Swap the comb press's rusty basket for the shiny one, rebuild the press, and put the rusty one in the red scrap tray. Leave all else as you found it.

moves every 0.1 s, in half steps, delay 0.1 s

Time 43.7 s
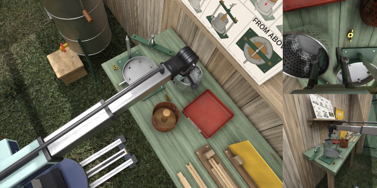C569 R539731354500600500415500448032e519676341

hold
hold
hold
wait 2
R493480503
R483460505
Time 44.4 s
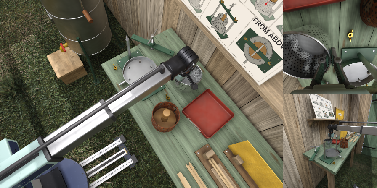C569 R539731354500600500415500448004e519676341

R455440514
R427432523
R401436533502500498500
R386448534
R380458535
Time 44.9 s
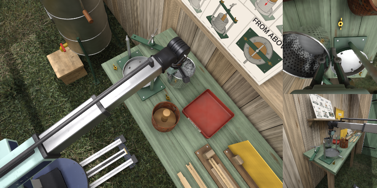C569 R526720359499600499415499448004e509667343

R378468535
R376476532
R373484530
R372494523
R373506517
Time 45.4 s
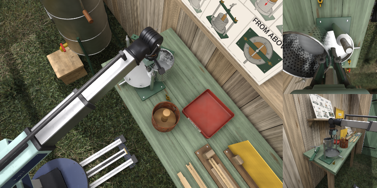C569 R500714366500600500415499448004e484661349

R382518509
R400528502
R431534498
R462532497
R484522499
